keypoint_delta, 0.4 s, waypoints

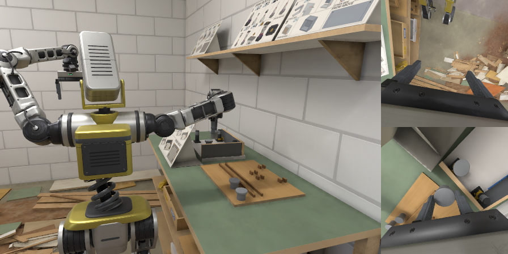R 140 334 1387, 0 100 0, 31 0 95, 49. L -563 125 1194, 0 100 0, -96 0 -28, 110. Base. Camera 1371, 0 22 98, 100 -1 0

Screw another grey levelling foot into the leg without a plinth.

R503500526548500507453500493 L500500500 B500500500
